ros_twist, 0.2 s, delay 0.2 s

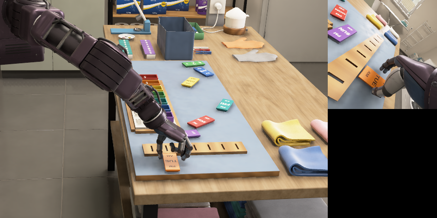R 405 -315 51, 0 0 -100, 95 -30 0, 48, tips 12 9 105, 20 69 105, 5 70 106, -9 34 55, -18 33 50. Base. Camera -170 -1494 773, 38 83 -41, 92 -40 5

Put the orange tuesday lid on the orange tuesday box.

twist: {linear: {x: 0.002, y: -0.001, z: -0.035}, angular: {x: 0.00, y: 0.00, z: 0.00}}
gripper: {position: 0.048}
thumb: {thumb_x: 0.000, thumb_y: 0.000, thumb_z: 0.000}
index: {index_x: 0.000, index_y: 0.000, index_z: 0.000}
middle: {middle_x: 0.000, middle_y: 0.000, middle_z: 0.000}
ring: {ring_x: 0.000, ring_y: 0.000, ring_z: 0.000}
little: {little_x: 0.000, little_y: 0.000, little_z: 0.000}
cmd_vel: {linear: {x: 0.000, y: 0.000}, angular: {z: 0.00}}
